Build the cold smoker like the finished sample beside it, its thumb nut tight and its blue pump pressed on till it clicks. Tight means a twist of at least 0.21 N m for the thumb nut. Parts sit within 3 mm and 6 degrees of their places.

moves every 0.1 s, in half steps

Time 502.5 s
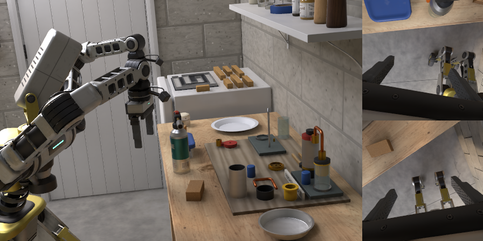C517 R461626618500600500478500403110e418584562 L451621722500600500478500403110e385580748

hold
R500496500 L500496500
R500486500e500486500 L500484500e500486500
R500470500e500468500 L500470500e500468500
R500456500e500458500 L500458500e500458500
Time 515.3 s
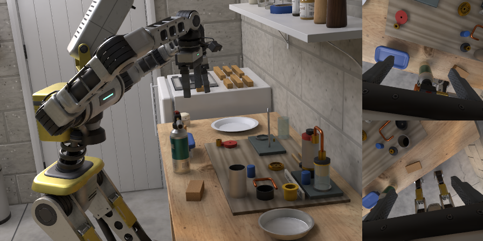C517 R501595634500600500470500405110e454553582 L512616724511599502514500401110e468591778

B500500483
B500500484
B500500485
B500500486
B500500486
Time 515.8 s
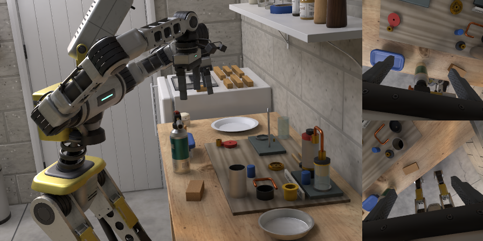C517 R499595629500600500464500407110e449553579 L516616718511599501509500400110e475591774

B500500488
B500500489
B500500491
B500500492
B500500494
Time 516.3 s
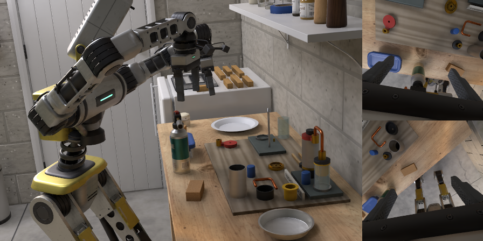C517 R498595625500600500461500408110e445553578 L518616714511599501505500400110e479591772

B500500496
B500500498
hold
B500500499
hold
B500500498
B500500498
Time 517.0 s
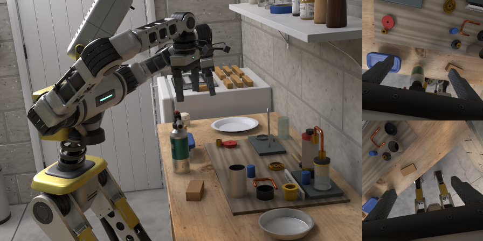C517 R497595625500600500460500408110e444553577 L518616713511599501504500400110e480591771

B500500497
B500500497
B500500496
B500500495
B500500495
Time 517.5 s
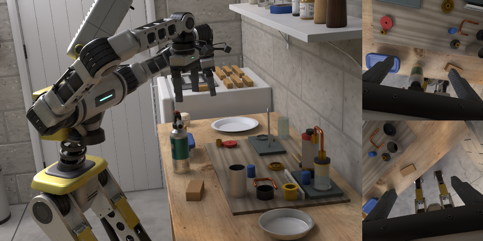C517 R497595623500600500459500409110e443553577 L519616712511599500503500400110e482591770

B500500495
B500500494
B500500493
B500500493
B500500493
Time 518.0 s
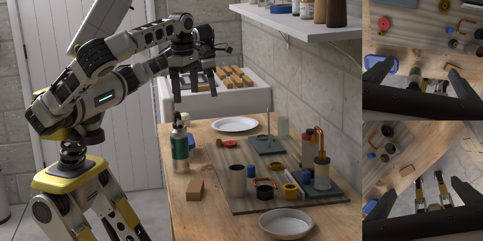C517 R496595621500600500457500410110e441553576 L520616709511599500500500400110e484591768

B500500493
B500500492
B500500492
B500500491
B500500491
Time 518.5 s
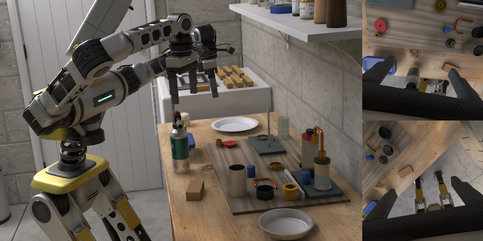C517 R494595619500600500454500411110e439553575 L521616705511599500497500400110e487591765

B500500491
B500500491
B500500491
B500500491
B500500491
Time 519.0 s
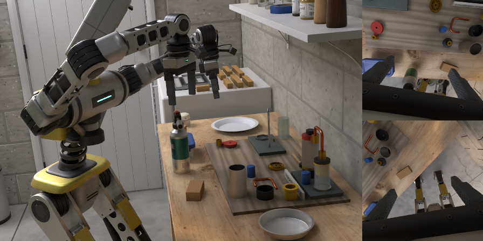C517 R493595616500600500451500413110e435553574 L522616701511599499494500400110e491591763

B500500491
B500500491
B500500491
B500500492
B500500492
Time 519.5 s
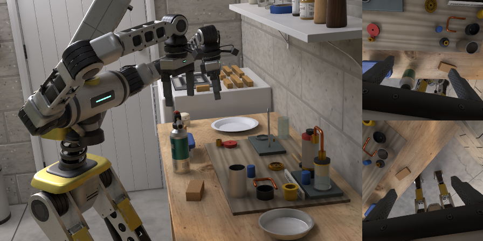C517 R491595613500600500448500414110e432553573 L523616698511599499491500400110e494591760

B500500492
B500500492
B500500492
B500500493
B500500493
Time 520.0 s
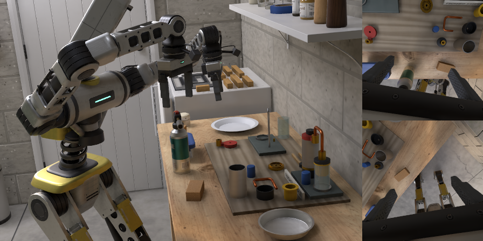C517 R490595610500600500446500416110e430553572 L524616694511599499488500401110e497591757

B500500494
B500500494
B500500494
B500500495
B500500496
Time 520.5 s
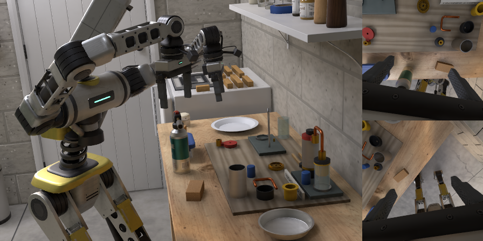C517 R488595608500600500444500417110e428553571 L525616691511599498486500401110e499591755

B500500496
B500500496
hold
B500500498
hold
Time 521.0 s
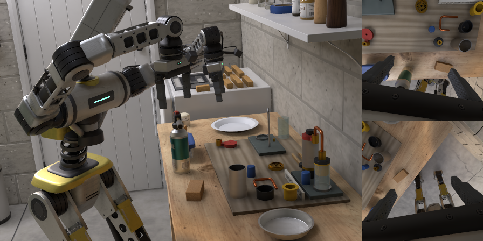C517 R488595607500600500443500418110e427553571 L525616690511599498485500401110e500591754

hold
B500500498
B500500487
B500500472
B500500462
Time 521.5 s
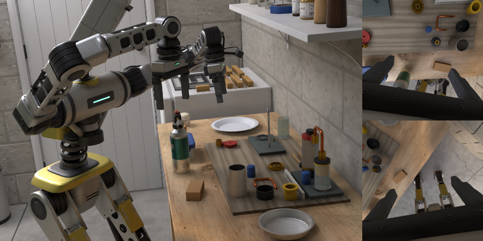C517 R486595604500600500440500420110e423553570 L526616685511599498481500402110e503591750

B500500466
B500500482
hold
hold
hold
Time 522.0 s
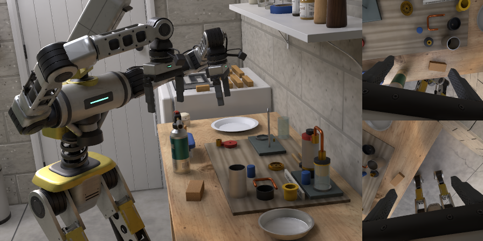C517 R482595599500600500435500424110e417553569 L527616678511599497475500403110e508591744

hold
R485504487500500498500 L507512491501488508461
R465510471498502498500 L514526483502474516500
R445516453498502496500 L521540470502458524500
R432520442496502496500 L524548461503448530500
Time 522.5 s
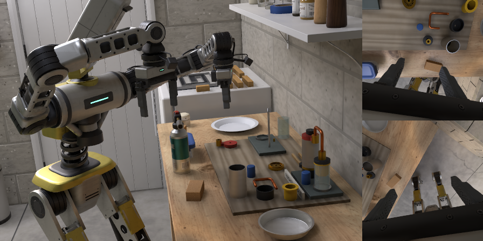C517 R475597594502600499435500424110e410554563 L530620674501600499492499400071e511590740

R425520437495502494500e412510448 L528554457499442532500
R423522435495502494500e407514453 L530554455495442533500
R421522435496504496500e407522457 L530554455491442531500
R423522435496504496500e408530463 L531554451487440529500
R423522435496502496500e407534469 L533552450483440528500
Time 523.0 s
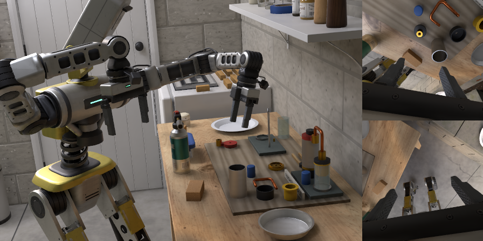C517 R455603576507600494432501426110e385559551 L538635662473596487545500411071e516592731

R421522435496502496500 L535552448481442528500
R421522435494504497500 L537550448476442524500
R423522433494504497500 L539550446474442523500
R423520435495502494500 L541550448472440519500
R423522435496502496500 L541552448471442515500
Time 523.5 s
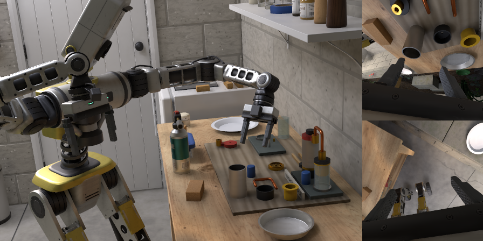C517 R434609559512599490431501428110e360573546 L548649648469582451585501447071e518598729

R423522435494502497500 L540558454471448511500
R423522435494504497500 L534568462475456507500e496526504
R430520441496504496500 L522578478484472504500e500524496
R441516450496502496500 L507580491492488501500e505526487
R458512464 L502566498
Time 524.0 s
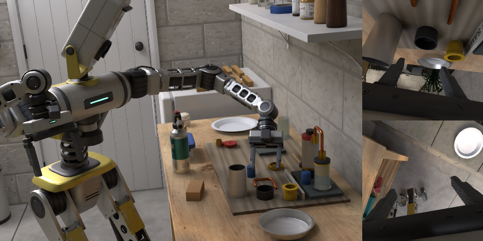C517 R415615543515598485429501429110e340589550 L555668640483569430597501478071e518606728

R474506478498502498500 L500542500500500498500
R487502489 L500520498
R496502496
hold
hold
hold
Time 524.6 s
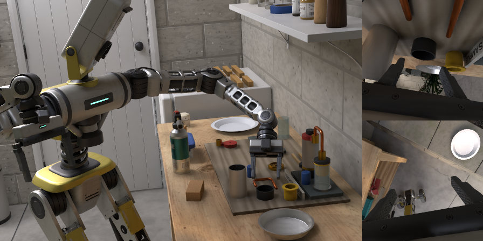C517 R411616540516597484429500430110e337593552 L555674639484569430597500478071e518608727

L497516494
L493532487
R500500500 L492544481
L494544480
L496540484
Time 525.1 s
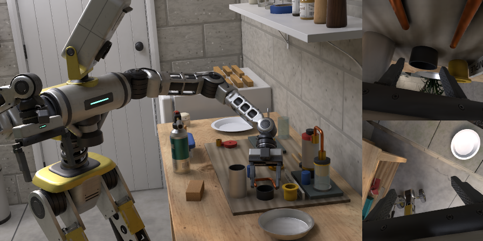C517 R411616540516598484429500430110e337593552 L554682636484569430597500477071e519612723

L497528488
L499514494
L500504498
hold
L500500500500500500479
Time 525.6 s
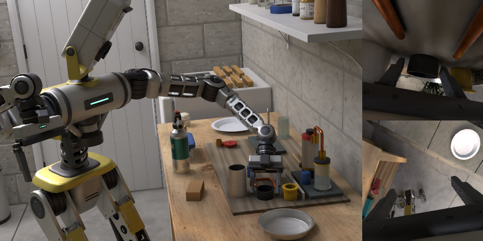C517 R411616540516597484429500430110e337593552 L553686634484569430597500477071e519614721

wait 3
L500500500500500500492
hold
hold
L500476500
L500448500
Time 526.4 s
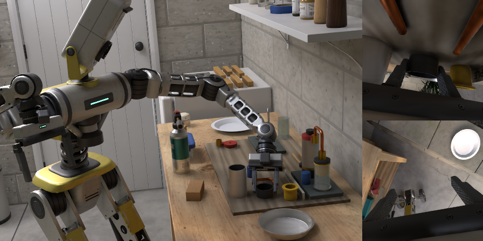C517 R411616540516598484429500430110e337593552 L553683634484570430597500478056e519613721

L500418500
L500404502e496456524
L503404512500496500500e491452533
L507418527500490500500
L513442553500484500500
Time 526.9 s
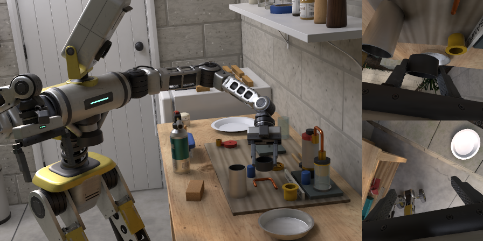C517 R411616540516598484429500430110e337592552 L554660639488570429598500483056e517603730

L519460574498476500500
L523472588498472500500
L525474592500472500500
L525474592500472500500
L523474592500470500500
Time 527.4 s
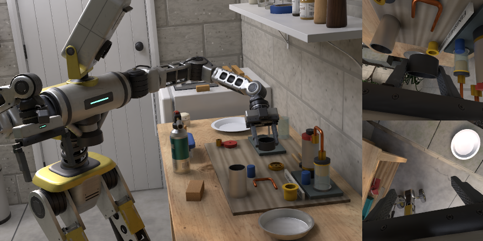C517 R411616540516598484429500430110e337592552 L561652662506569428600500509056e506600747

L523476594500470500500
L525476594500470500500
L525474592500470502500
L523474594500470502500
L523474594500470500500
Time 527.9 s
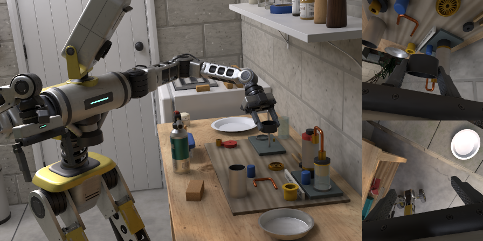C517 R411616540516597484429500430110e337592552 L567646688526570433593500536056e492599759

L523476594500472500500
Re500498500 L523476594500472500500e460504522
L526476596500470500500
L524474596500470500500
L523476594500470500500
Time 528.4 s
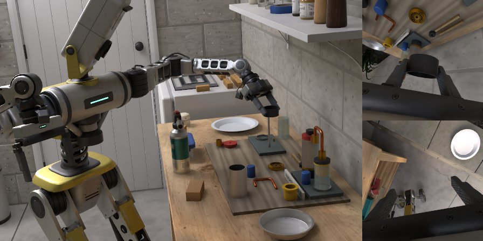C517 R411616540516597484429500430110e337592552 L574639713543569442580500560056e482599765

L521478590500472500500
L520480582502474500500
L514490561502482500500
L510502537500488498500
L504506520
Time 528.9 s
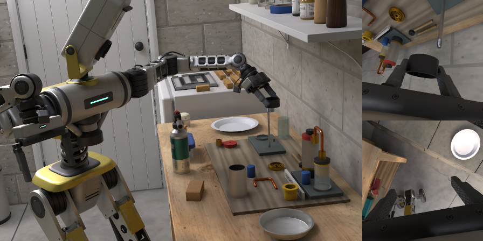C517 R411616540516597484429500430110e337592552 L578637730553569451568500573056e477598767

L501502506500498500500
hold
hold
hold
L495500513
L491500527
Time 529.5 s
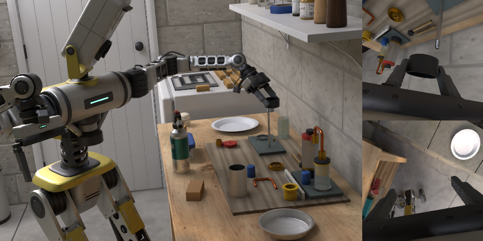C517 R411616540516597484429500430110e337592552 L577637731553570451568500573056e477598768

L487502535e485510508
L489504531e486510505
L492510521e490508501
L497512510
L498512504
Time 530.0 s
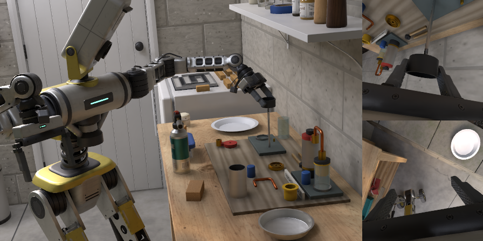C517 R411616540516597484429500430110e337592552 L575639737553570451568500573056e474600769

L500510502
L500512500
L500514500
hold
L500502500
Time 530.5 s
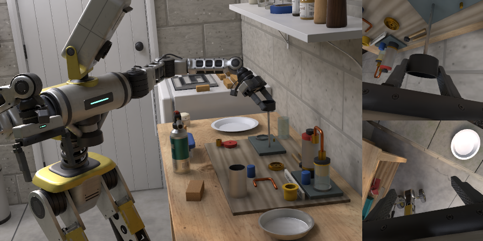C517 R411616540516597484429500430110e337592552 L575642738553570451568500573056e474600769

hold
hold
L500520500
L500542500
L500564500
L500576500
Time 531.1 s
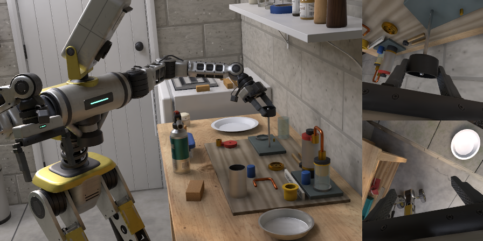C517 R411616540516597484429500430110e337592552 L575650738553570451568500573056e475602768

L500584500
L500586500
L500588500
L500584500
L500570500
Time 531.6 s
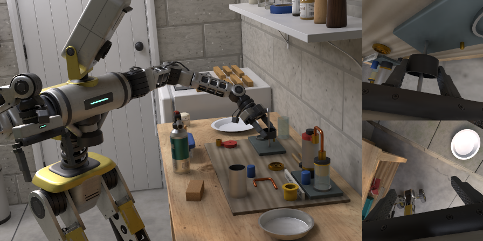C517 R411616540516597484429500430110e337592552 L575673738553569451568500573056e479607766

L500554500e511526491
L500538500
L500524500
hold
hold
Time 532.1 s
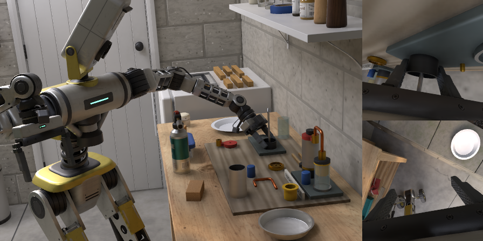C517 R411616540516597484429500430110e337592552 L575682738553569451568500573056e482611764

hold
L500502500500500500515
hold
L500502500
hold
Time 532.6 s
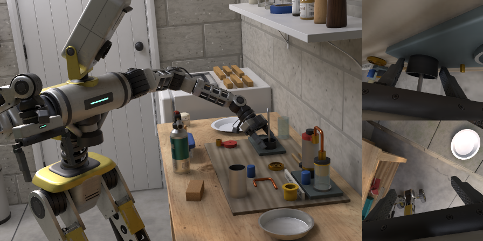C517 R411616540516597484429500430110e337592552 L575682738553569451568500573071e482612764

L496488502
L489466509
L481438514502502502500
L479412514502504502500
L484396506504508504500
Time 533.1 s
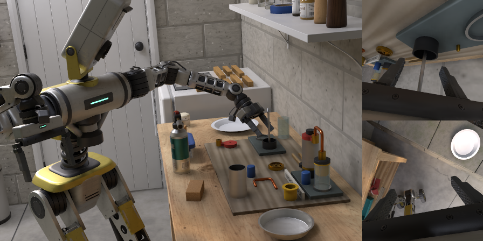C517 R411616540516597484429500430110e337592552 L571667740551571451570500572071e476606768

L491390495507514505500
L497390488507516507500
L499392486507516507500
L496408484507518507500
L496432484509520507500
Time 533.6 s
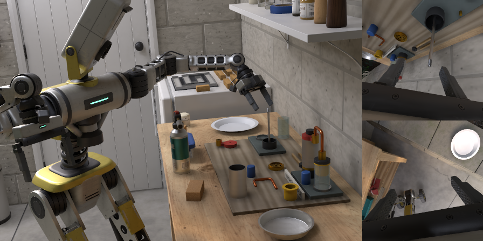C517 R411616540516597484429500430110e337592552 L570640737538577449580500560071e476598768

L494458479515528511500
L493482471523540514500
L490504463532550515500
L490522459538558514500
L490536459541562510500
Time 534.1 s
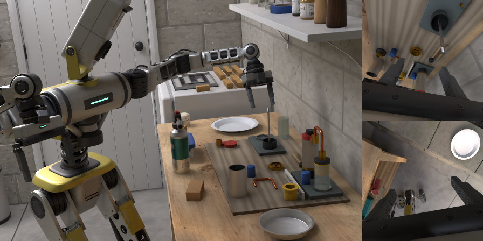C517 R411616540516597484429500430110e337592552 L567639729509592463598499521071e490596761

L492548461543564506500
L494552462542564502500
L496552462542564496500
L498550462541562490500
L502548462541562486500
